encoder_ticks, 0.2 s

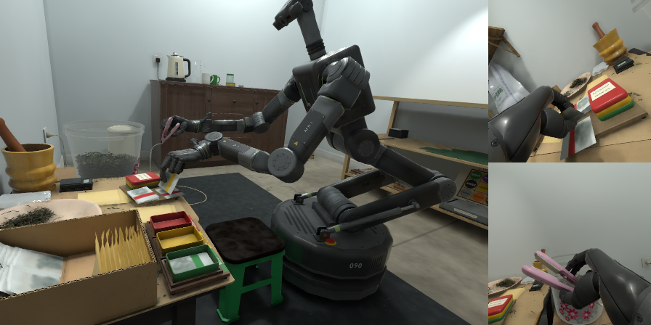R joints 58 34 -32 74 -35 20 120, 752 -178 161, 44 80 -42, 78 -11 61, 36, tips 14 20 124, 23 72 125, 6 70 125, -10 41 61, -22 40 55. L joints 57 10 -47 82 -41 -86 83, 697 176 58, 41 34 -84, -64 -55 -54, 2, tips 15 -39 124, 24 -55 125, 6 -56 125, -10 -41 59, -22 -40 53. Torso joints 21. Base. Camera 538 1031 379, -11 -95 -28, -99 9 8
2709,2433,1685,2885,1647,2275,3408,36,14,20,124,23,72,125,6,70,125,-10,41,61,-22,40,55,2701,2163,1516,2983,1577,1066,2993,2,15,-39,124,24,-55,125,6,-56,125,-10,-41,59,-22,-40,53,21,0,0,2048

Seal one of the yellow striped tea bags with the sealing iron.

2708,2432,1686,2885,1647,2276,3406,21,14,25,124,24,70,125,6,68,124,-10,41,61,-21,40,56,2699,2195,1530,3070,1619,1075,2942,0,15,-42,123,23,-54,125,6,-55,124,-10,-42,59,-22,-40,53,22,0,0,2048
